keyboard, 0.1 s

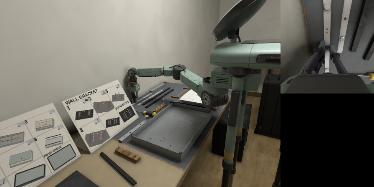R -90 526 1292, 0 100 0, 80 0 -59, 12. Base. Camera 548, -3 34 94, 100 9 0

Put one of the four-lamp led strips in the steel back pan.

> r12 x12
